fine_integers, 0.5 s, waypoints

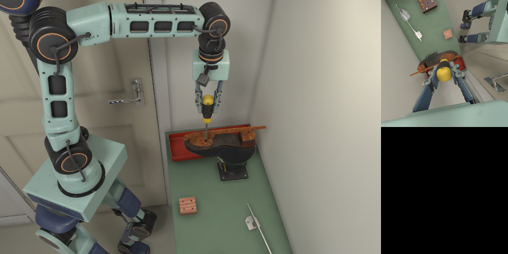R 362 259 1210, 0 -2 -100, -94 -34 0, 32. Base. Camera 542 -382 1891, -22 61 -76, 94 34 0
36218,25948,120967,25627,-17972,156,3156,0,0,0

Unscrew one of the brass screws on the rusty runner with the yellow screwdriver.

36214,26044,120102,25868,-17811,-75,0,-3,-20,1
